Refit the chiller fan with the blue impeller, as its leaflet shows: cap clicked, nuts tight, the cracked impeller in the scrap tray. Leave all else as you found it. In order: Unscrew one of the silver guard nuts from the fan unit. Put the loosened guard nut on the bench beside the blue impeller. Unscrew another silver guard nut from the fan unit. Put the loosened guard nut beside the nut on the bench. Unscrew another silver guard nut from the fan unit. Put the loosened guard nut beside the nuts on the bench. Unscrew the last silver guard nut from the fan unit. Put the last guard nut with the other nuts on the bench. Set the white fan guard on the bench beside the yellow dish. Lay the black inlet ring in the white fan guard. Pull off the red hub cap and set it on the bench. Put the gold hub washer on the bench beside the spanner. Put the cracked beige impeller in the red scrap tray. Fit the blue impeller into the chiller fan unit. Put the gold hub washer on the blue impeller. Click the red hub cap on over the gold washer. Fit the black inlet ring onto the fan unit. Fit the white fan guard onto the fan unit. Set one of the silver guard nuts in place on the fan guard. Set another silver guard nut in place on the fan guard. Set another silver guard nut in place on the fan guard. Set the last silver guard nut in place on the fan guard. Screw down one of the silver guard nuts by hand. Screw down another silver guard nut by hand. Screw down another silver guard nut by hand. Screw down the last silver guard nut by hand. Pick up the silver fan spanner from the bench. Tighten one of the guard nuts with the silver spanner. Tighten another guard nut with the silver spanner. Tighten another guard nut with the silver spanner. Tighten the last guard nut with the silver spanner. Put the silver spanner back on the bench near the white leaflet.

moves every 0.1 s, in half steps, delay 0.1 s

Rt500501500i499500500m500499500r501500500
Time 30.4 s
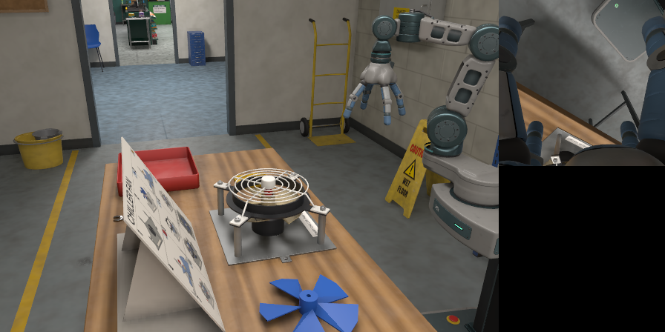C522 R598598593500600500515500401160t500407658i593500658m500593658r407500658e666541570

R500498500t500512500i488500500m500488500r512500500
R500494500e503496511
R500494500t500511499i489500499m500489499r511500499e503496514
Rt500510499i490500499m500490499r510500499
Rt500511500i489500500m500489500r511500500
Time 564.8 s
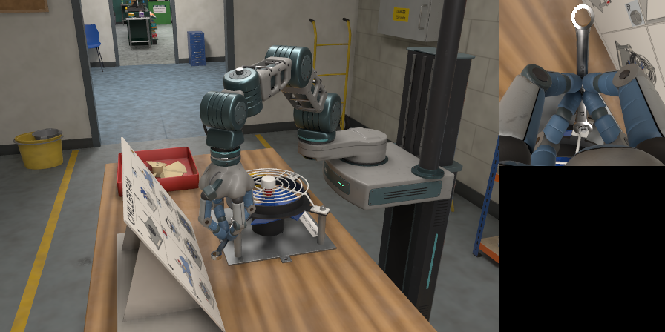C522 R485623452500600500453500589008t500487655i514500655m500514656r486500656e521548514

hold
hold
hold
hold
R501500499
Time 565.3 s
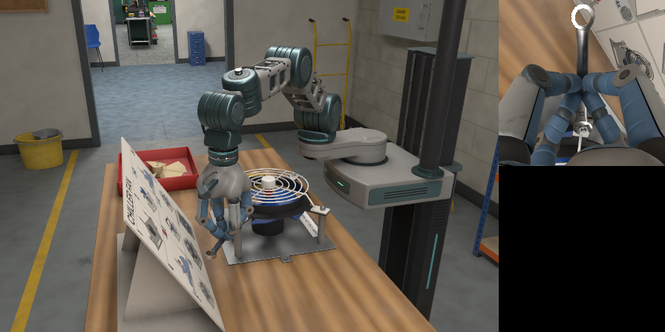C522 R485623452500600500456499590008t500487655i514500655m500514656r486500656e521548514

R501500496500498500500
R504500490500492500500
R510500485500486500500
R513498479500484500500
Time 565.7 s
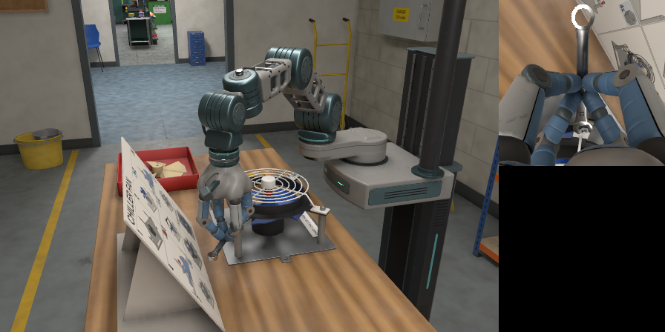C522 R485623451500600501453499588008t500487655i514500655m500514656r486500656e521548513

R516496476500480500500
R541496479499454499500
R565498489499426499500
R578498508500412500500e531478526
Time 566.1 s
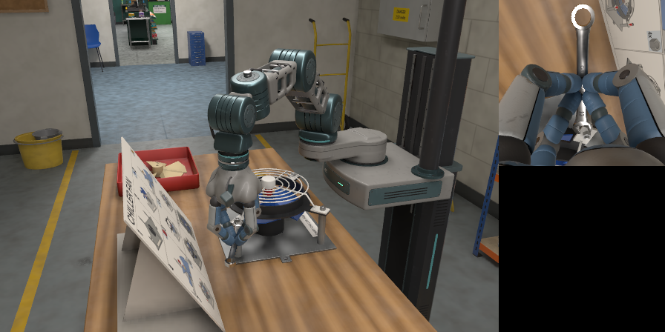C522 R494623447500600500425500566008t500487655i514500655m500514656r486500656e525548511

R575498525500410500500e531474540
R568500540500410500500e527470550
R559500548500414500500
R535498533501446499500
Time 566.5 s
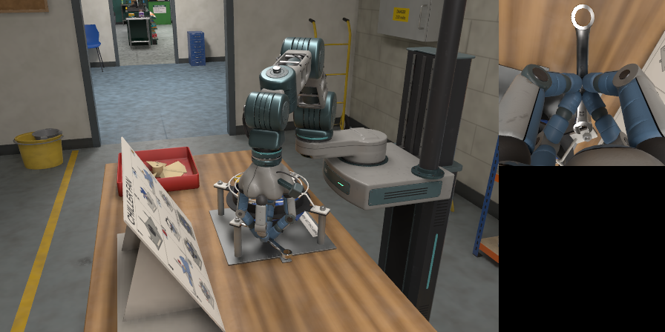C522 R509623454499600500400499506008t500487655i514500655m500514656r486500656e531542521

hold
R500500497501498499500
hold
hold
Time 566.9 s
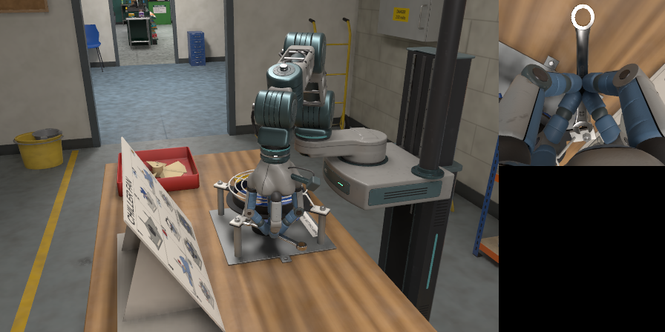C522 R510623455500600500400500498008t500487655i514500655m500514656r486500656e532541522

R494500500499506499500
R486502497499512499500
R484500501
R489500506
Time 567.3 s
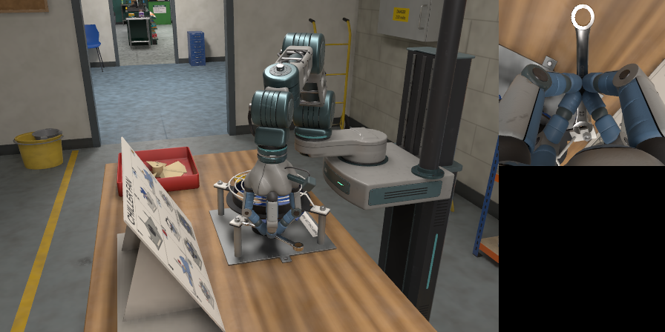C522 R508623455500600500400500503008t500487655i514500655m500514656r486500656e530541522

R489500508
R486500508
R483500506500506500500
R482500501500514500500
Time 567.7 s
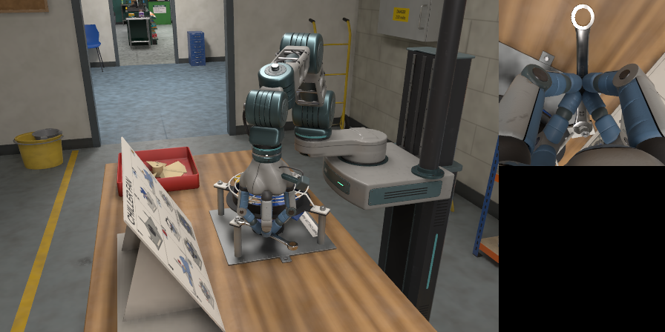C522 R505623456500600500400500505008t500487655i514500655m500514656r486500656e529542523

R483500494500522500500
R483500491500526500500
R489500494500518500500
hold
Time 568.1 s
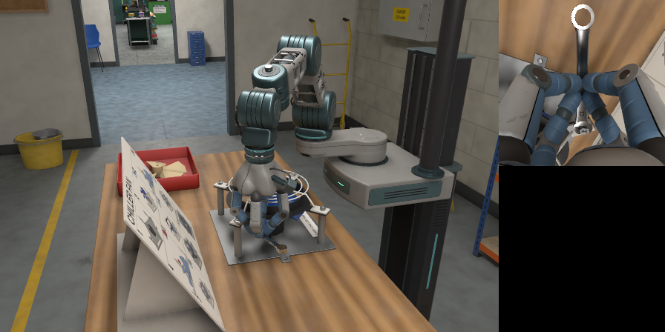C522 R502623455500600500402500519008t500487655i514500655m500514656r486500656e528542521

hold
R479500490500532500500
R458500483500562500500
R446500483500574500500
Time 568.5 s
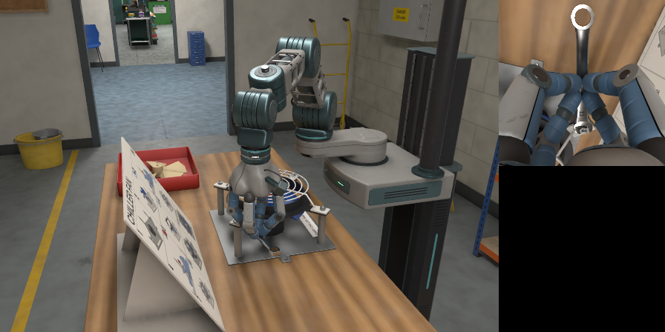C522 R498623453501600500409501541008t500487655i514500655m500514656r486500656e526544518

R446500491500570500500
R462500498500546500500
hold
hold
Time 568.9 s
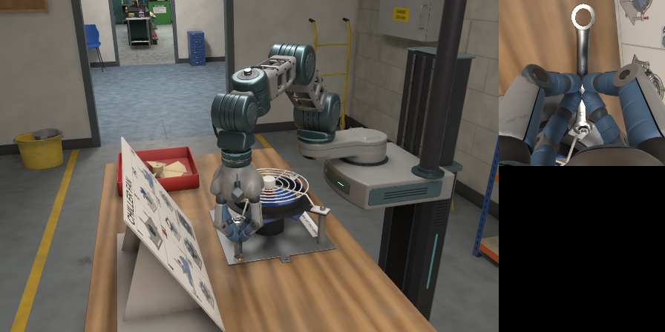C522 R491623451501600500428501569008t500487655i514500655m500514656r486500656e523547515

hold
R472500505499534501500
R455500508500562500500
R465500510501548501500
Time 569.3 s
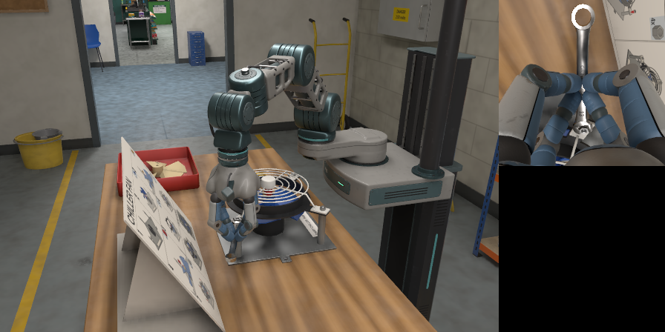C522 R487623451501600499445501584008t500487655i514500655m500514656r486500656e521547514

R483500508501520501500
hold
hold
hold
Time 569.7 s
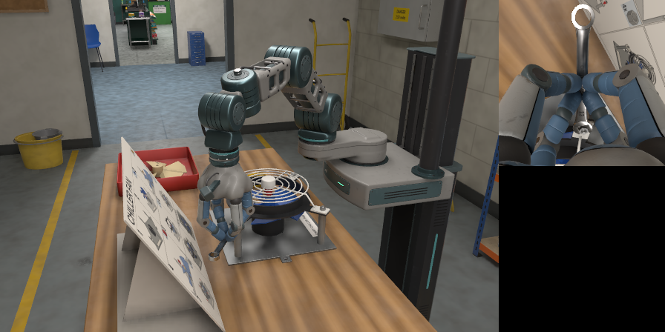C522 R485623452501600500453501588008t500487655i514500655m500514656r486500656e521548514

R499500501
R503500497500498500500
R507500493500492500500
R511498486500486500500e503510494
R514496477499484501500
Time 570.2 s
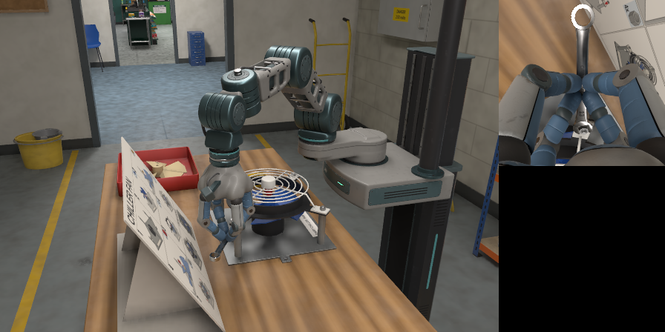C522 R486623452501600500451500587008t500487655i514500655m500514656r486500656e521548513

R520494475500478500500
R544494479500454500500
R568496492500426500500
R576498512499412501500
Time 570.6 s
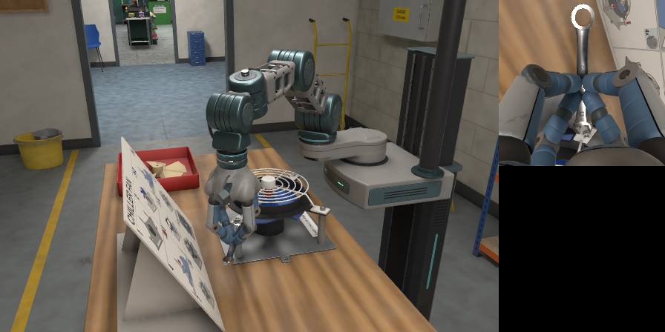C522 R491623447501600500433501575008t500487655i514500655m500514656r486500656e523549511

R572502530499410501500
R565504543500410500500
R556500548501416499500
R534498534501446499500
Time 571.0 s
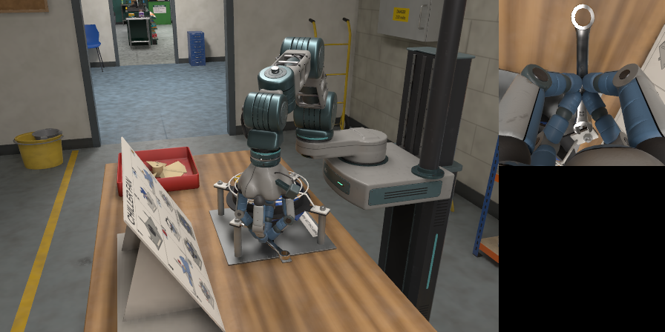C522 R508623453500600499401500510008t500487655i514500655m500514656r486500656e531541521

hold
hold
hold
hold
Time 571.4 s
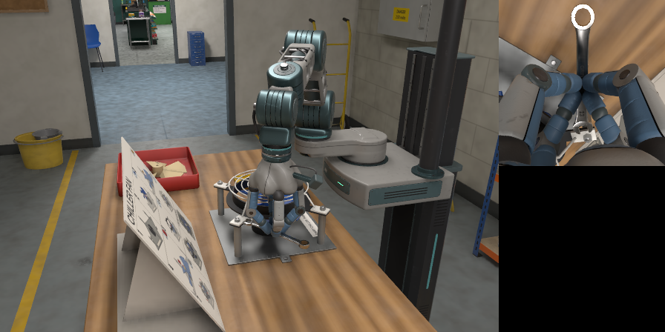C522 R511623456500600500400500494008t500487655i514500655m500514656r486500656e532540523

hold
R493500501500504500500
R486500503500506500500
R484500504500506500500
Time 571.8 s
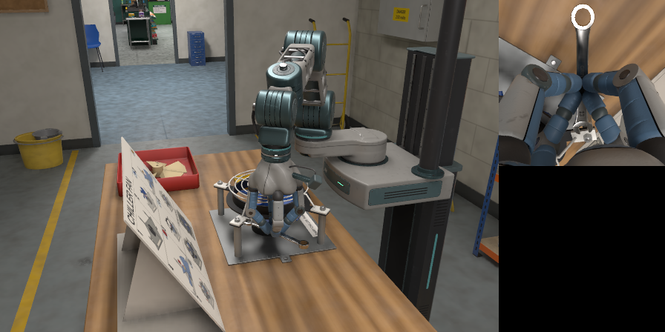C522 R510623456500600500400500496008t500487655i514500655m500514656r486500656e531540523

R486500506e491508506
R486500506
R486500508
R483500506500506500500
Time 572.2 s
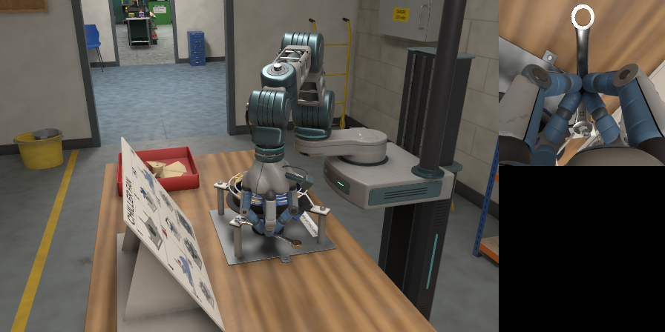C522 R507623457500600500400500497008t500487655i514500655m500514656r486500656e530541524

R480500503500512500500
R482500496500518500500
R485500490500522500500
R487500493500516500500
